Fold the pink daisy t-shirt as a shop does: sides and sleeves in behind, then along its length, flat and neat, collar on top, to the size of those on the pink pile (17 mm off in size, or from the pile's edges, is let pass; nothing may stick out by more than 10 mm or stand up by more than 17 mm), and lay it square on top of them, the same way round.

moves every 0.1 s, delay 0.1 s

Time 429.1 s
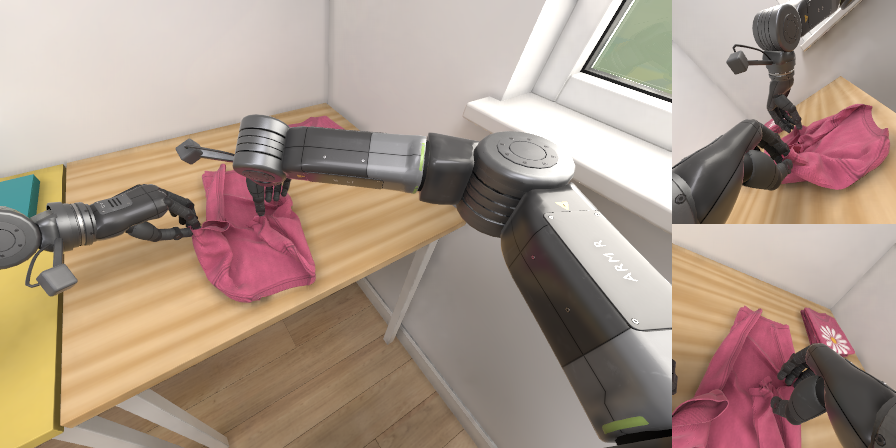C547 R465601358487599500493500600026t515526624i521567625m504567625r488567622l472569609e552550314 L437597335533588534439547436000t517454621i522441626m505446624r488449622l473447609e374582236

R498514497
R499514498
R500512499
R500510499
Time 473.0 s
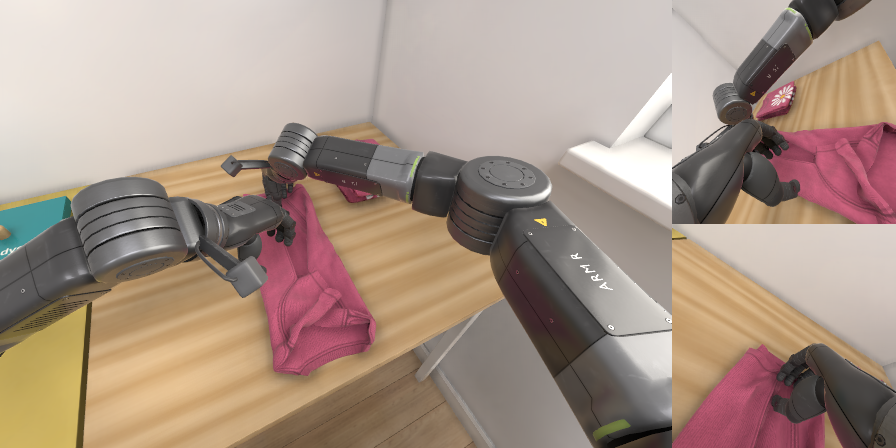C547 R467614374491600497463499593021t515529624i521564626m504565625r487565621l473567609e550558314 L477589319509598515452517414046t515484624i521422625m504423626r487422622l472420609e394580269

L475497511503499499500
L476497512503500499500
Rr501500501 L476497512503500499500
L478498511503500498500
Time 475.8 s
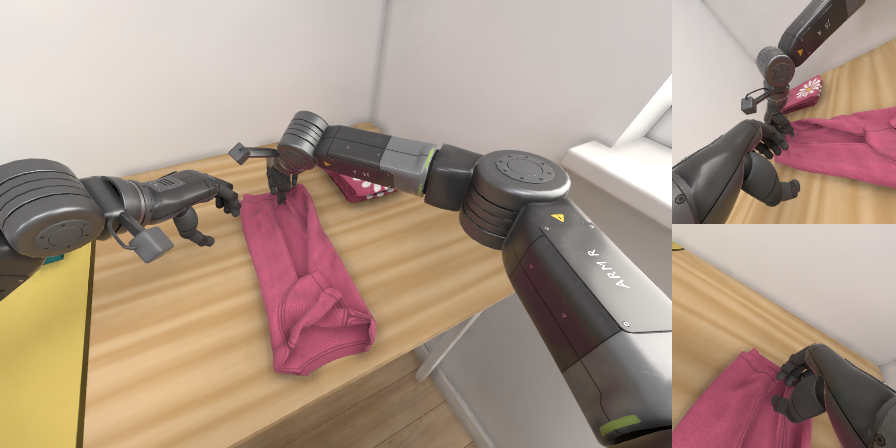C547 R471609376488599497463498593022t515529624i521565626m504565626r487566622l473567609e555556314 L455588331513596525455528415046t515484624i521422625m504423626r487422622l472420609e381578253

R523483510503502503500i500502500
R525484510503502503500t500496500i500503500m500503500r500503500l500503500
R525483509503502503500t501498500i500501500m500501500r500502500l500501500
R523483508503502502500t501495500i500504500m500505500r500505500l500505500
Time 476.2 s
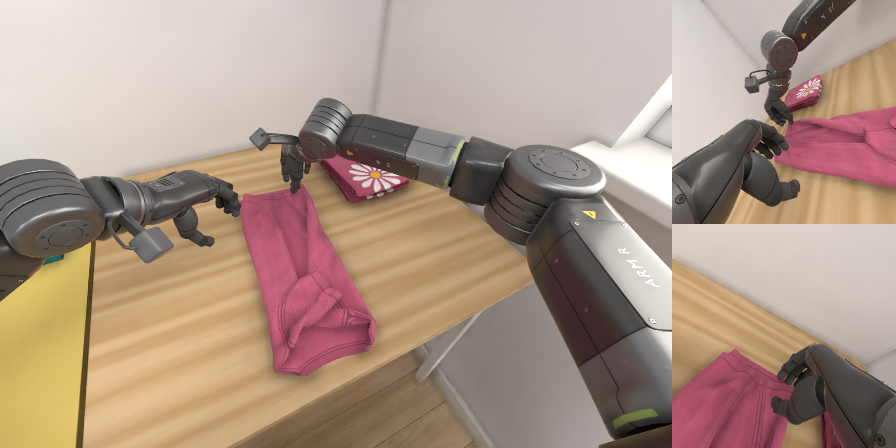C547 R479603379484599501465494593027t514526624i521568626m504568626r487568622l473571609e563554314 L455588331513596524455528415046t515484624i521422625m504423626r487422622l472420609e381578253

R521482507504502501500t500498500i500501500m500502500r500502500l500502500
R520482506504502501500t500494500i500506500m500506500r500506500l500506500
R520483505504503501500t500499500i500502500m500501500r500501500l500501500
R518485504503502500500t500494500i500506500m500506500r500506500l500506500
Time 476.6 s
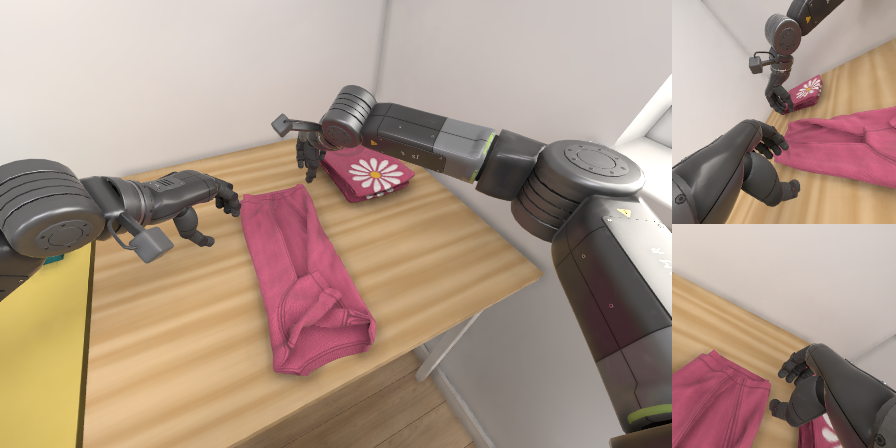C547 R487596383482598506468488594035t515522624i521571626m504572626r487573622l472575610e570551313 L455588331513596524455528415046t515484624i521422625m504423626r487422622l472420609e381578253

R516486503503502500500
R514487503503502500500
R511489502
R507493500501501500500
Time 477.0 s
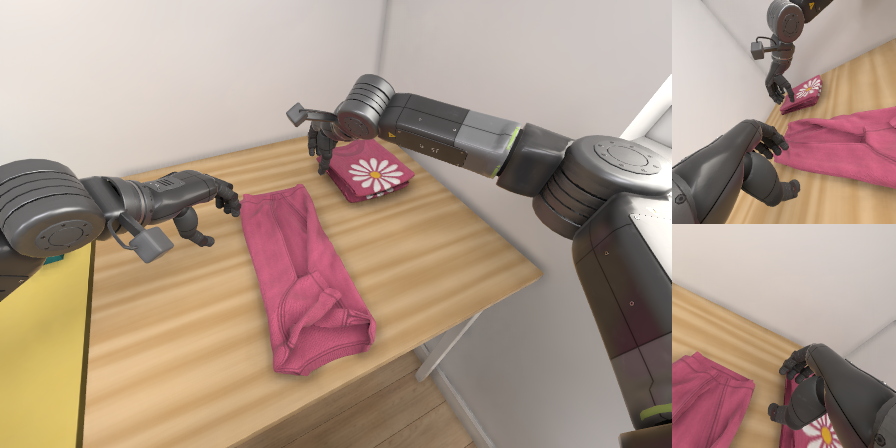C547 R493591385482598511471484594046t515517624i521577626m504578626r487578622l472580610e575549312 L455588331513596524455528415046t515484624i521422625m504423626r487422622l472420609e381578253

hold
hold
hold
L504500500500502501500t500497500i500501500m500501500r500503500l500503500
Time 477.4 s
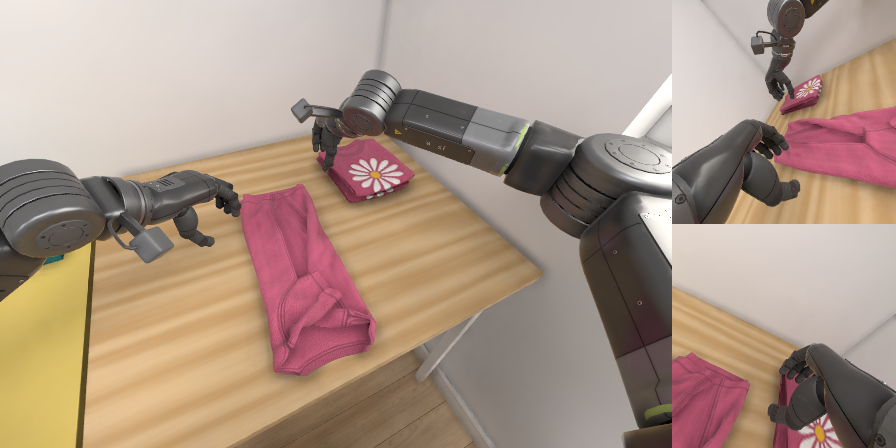C547 R495590385482598512472483594046t515516624i521577626m504578626r487578622l472580610e577549312 L455588331513596524455528415046t515484624i521422625m504423626r487422622l472420609e381579253

L508502500499504501500t501491499i500504499m500503499r500506500l500507500
L511503500498506501500t500495500i500505500m500505500r500505500l500505500
L512504500498506501500t500496500i500507500m500505500r500505500l501506500
L514504501498507501500t500498500i500504500m500505500r500505500l501506500
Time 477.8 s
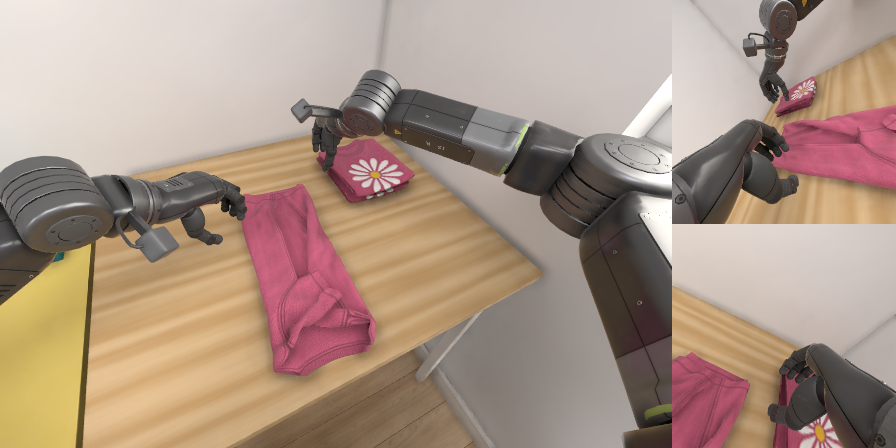C547 R495590385482598512471483594047t515516624i521577626m504578626r487578622l472580610e577549312 L457589331513597522450526418036t515478624i521426625m504426625r487427622l472425609e382579255

L514505501498508501500t500495500i500506500m500505500r500505500
L515505501498509502500t500497500m500505500r500505500l500505500
L516506501498510502500t500495500i500506500m500507500r500505500l500505500
L516507501498510502500t500491500r500505500l500505500
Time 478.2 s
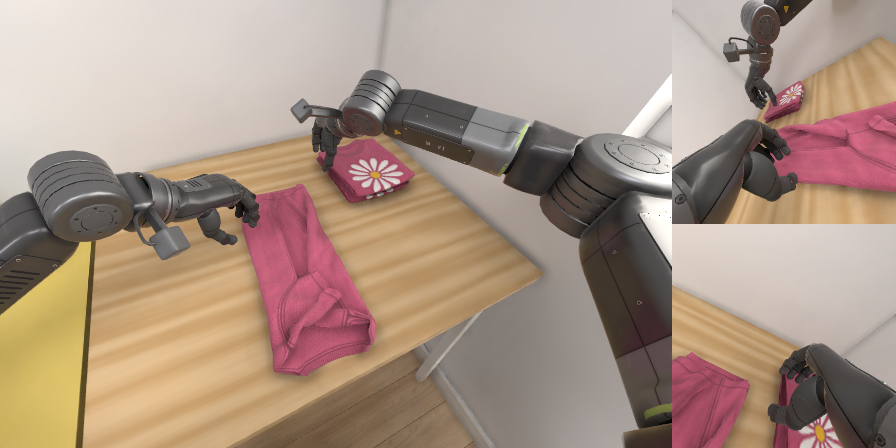C547 R495590385482598512471484594047t515516624i521577626m504578626r487578622l472580610e577549312 L463591332514597518440522423026t515474624i521433625m504433625r487433622l473432609e385579259

L517508501498510502500t500496500i500504500m500505500r500505500l500505500
L517508500498511502500t500497500i500504500m500505500r500505500l500505500
L517508501498512502500t500497500i500504500m500505500r500505500l500505500
L518508501498512503500i500505500m500505500r500506500l500505500
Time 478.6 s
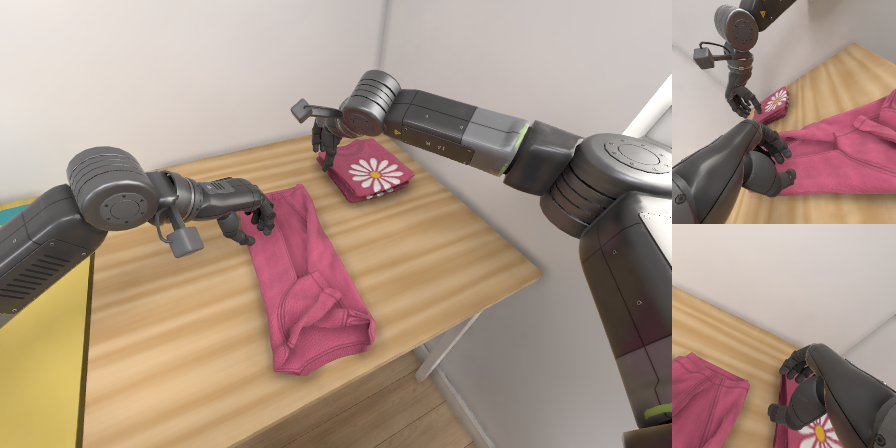C547 R495590385482598512471484594047t515516624i521577626m504578626r487578622l472580610e577549312 L469595332513598513429518432014t515468624i521438625m504440625r487440622l473439609e389580263

L518508501498512503500t500496500i500504500m500505500r500506500l500505500
L518508500498513503500t499496500i500505500m500505500r500506500l500505500
L518508500498513503500t499496500i500505500m500505500r500505500l500504500
L517508500498512503500t500496500i500505500m500505500l500503500
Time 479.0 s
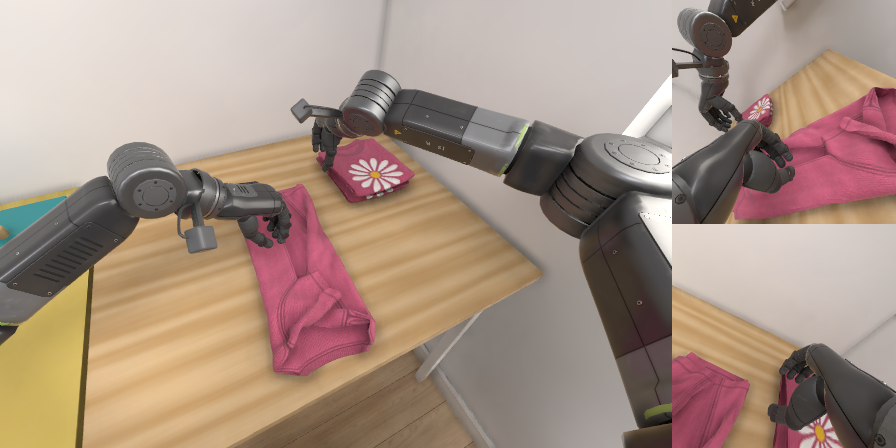C547 R495590385482598512471483594047t515516624i521577626m504578626r487578622l472580610e577549311 L476599333511599508418513444003t515463624i521444625m504446626r487447622l472445609e394580268

L515508500498512503500t500495500i500505500m500503500
L514509500499511503500t500495500
L512509500499510502500t501494498i500504499m500502499
L510510500499509502500t502486495i499509497m500504498
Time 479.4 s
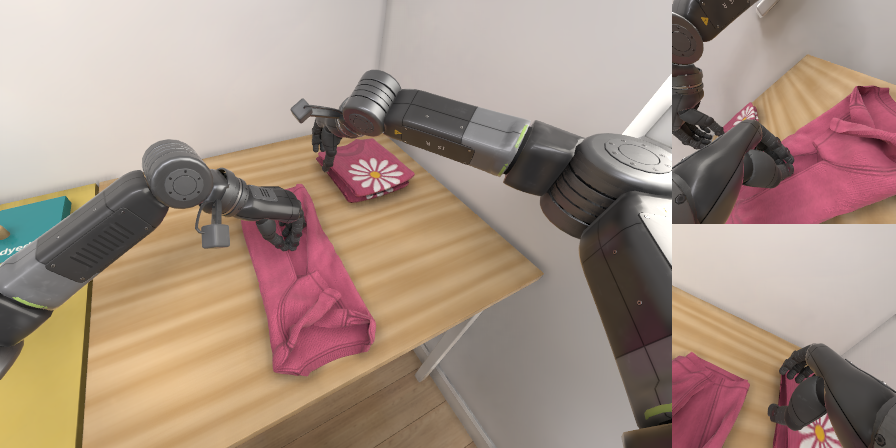C547 R495590385482598512471483594047t515516624i521577626m504578626r487578622l472580610e577549311 L482602333508600504410509457000t515459625i521448626m504449626r487449622l472447609e400580273

L508511500499508502500t502486495
L506513500500507502500t501494498i499505498m500501499
L505513500500505501500t500499500i500503499m500500499
L503513500500504501500t500499499m501500500
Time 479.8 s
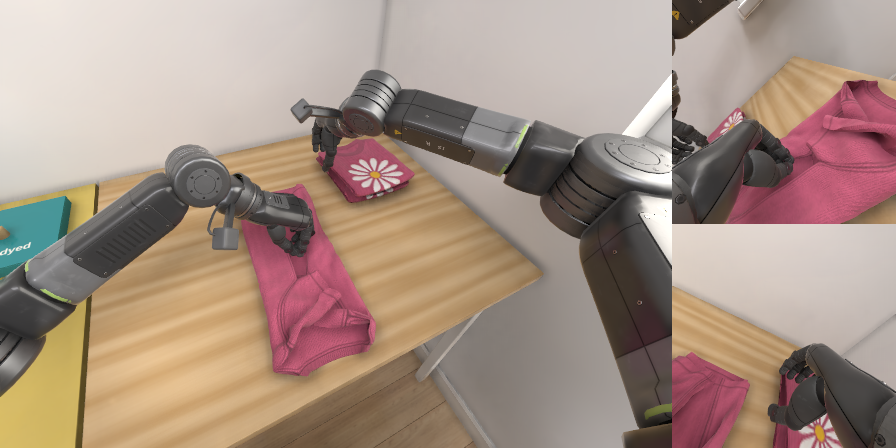C547 R495590385482598512471483594047t515516624i521577626m504578626r487578622l472580610e577549311 L484607333506600502406506467000t515457624i521448626m504450625r487449622l472447609e404581275

L503512500500504501500t501498499m500501500
L502508499t501497499m500501500
hold
hold
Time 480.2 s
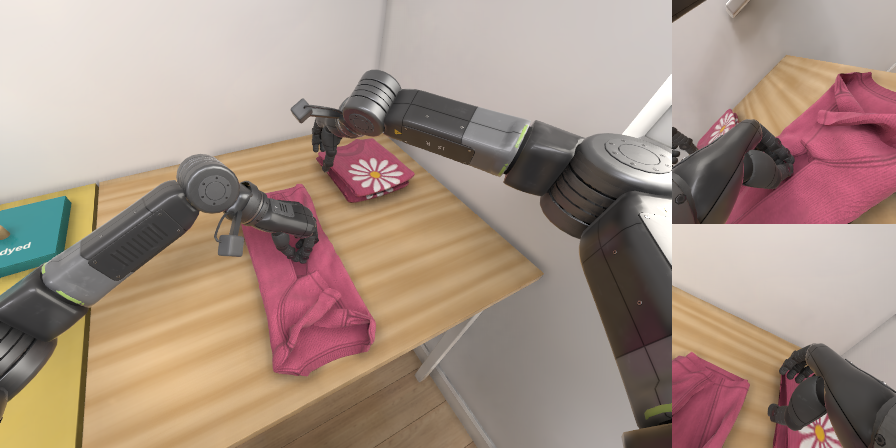C547 R495590385482598512471484594047t515516624i521577626m504578626r487578622l472580610e577548311 L486611333505600502404505471000t515458624i522449626m504450625r487449622l472447609e406583276

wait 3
L498498499
hold
hold
Lt501496499i499503499
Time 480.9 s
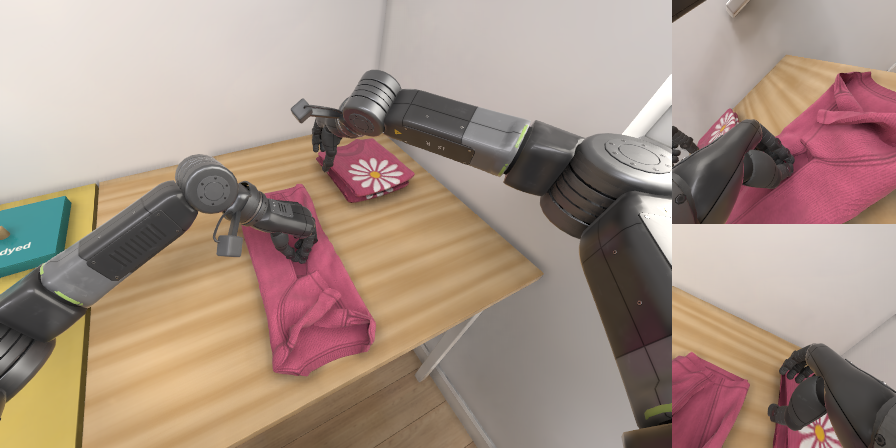C547 R495590385482598512472483594047t515516624i521577626m504578626r487578622l472580610e577549311 L485611333505600502404505471000t515458624i522449626m504450625r487449622l472447609e405583276

hold
hold
Lt500497499i500503499
hold
hold
hold
hold
hold
hold
Lt501496499i499503499
hold
hold
Lt501497499i500503499
hold
hold
hold
hold
hold
hold
Lt500497499
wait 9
Lt501496499
hold
hold
hold
Lt501497499
hold
L500501499
L500502499t500497499
L500504499
L501503499
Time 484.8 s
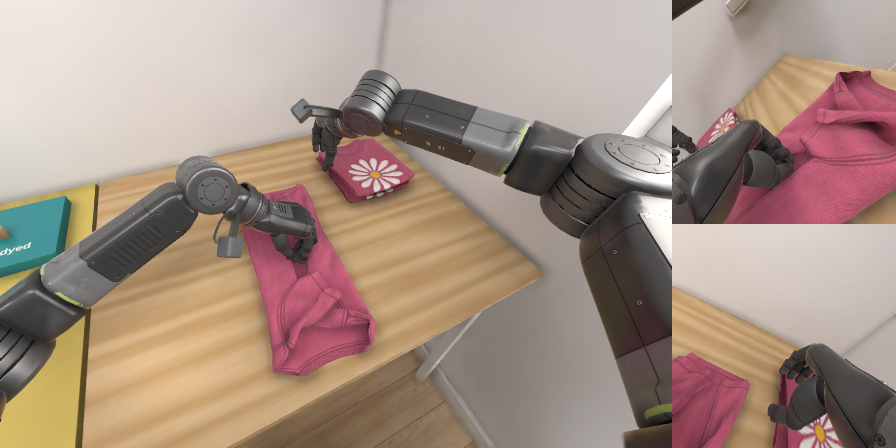C547 R495590385482598512471483594047t515516624i521577626m504578626r487578622l472580610e577549311 L485612333505600502404505471000t515458624i522449626m504450625r487449622l472447609e405583275

L501504498t501496499i499503499m500503500r500504500l500503500
L500503498500500499500t501492497i499505498m500504499l500504500
Lt501496498i499502498m500500499r500500499l499500500
Lt501503500i500496500m500492501r500493500l500495500
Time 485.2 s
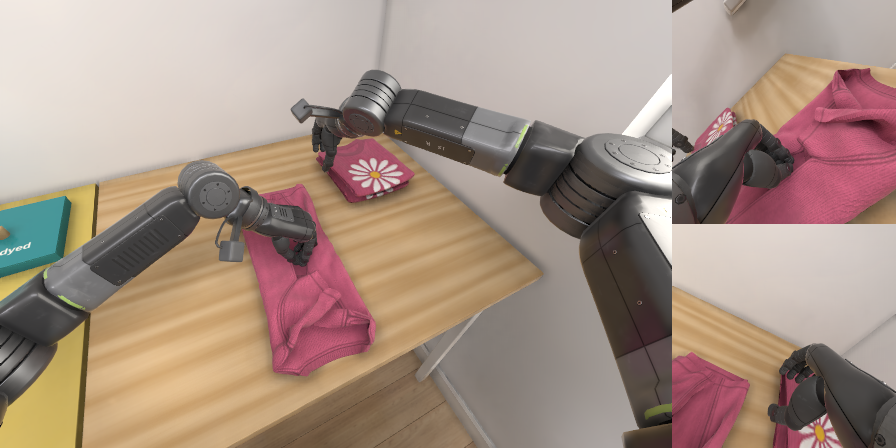C547 R495590385482598512471483594047t515516624i521577626m504578626r487578622l472580610e577549311 L485614333505600502404506471000t515458624i521449626m504452625r487452622l472450609e405584275

Lt500508501i500490501m500492501r500492499l500490500
Li500493500m500491500r500492500
Lt500505500r500493500l500494500
Ll500496500
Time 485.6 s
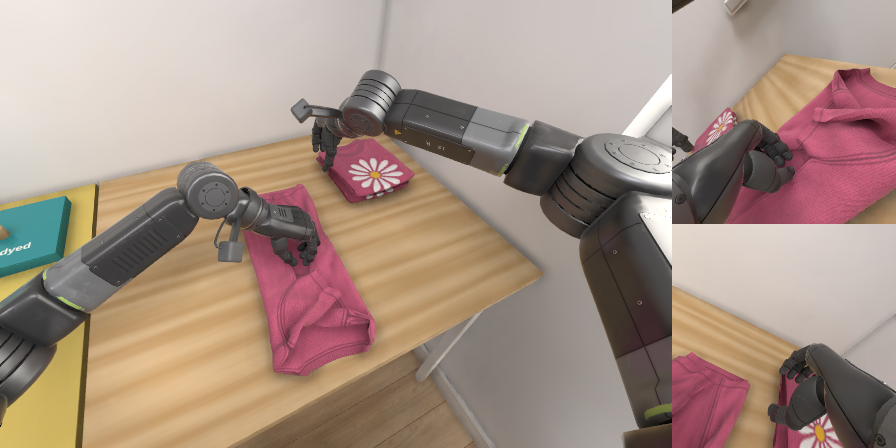C547 R495590385482598512471483594047t515516624i521577626m504578626r487578622l472580610e577549311 L485614333506600502404506471008t515465625i521441626m504442625r487443621l472441609e405585275

hold
Lt500503500i500498500m500498500r500498500l501497500
Lt500506500i500495500m500495500r500495500l501495500
hold
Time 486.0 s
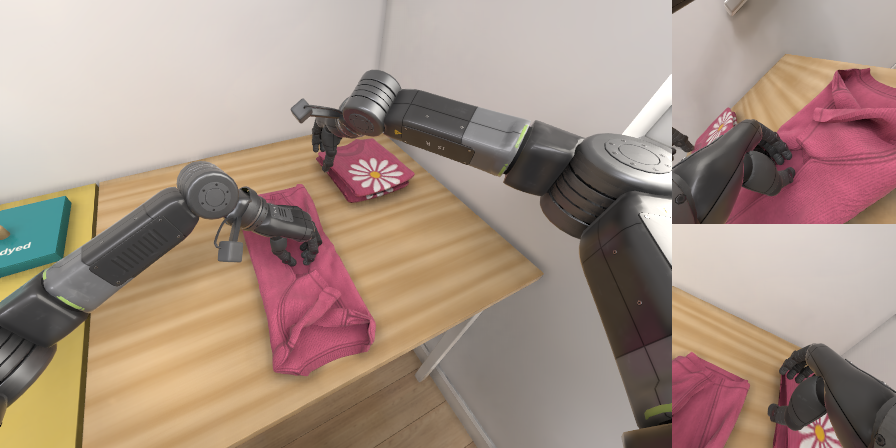C547 R495590385482598512471483594047t515516624i521577626m504578626r487578622l472580610e577549311 L485614333506600502404506471012t515467624i521439625m504439625r487439621l472437609e405585275

Ll500497500
Lt500502500i500498500m500498500r500498500l500498500
Lt500505500i500494500m500494500r500494500l500494500
Lr500495500
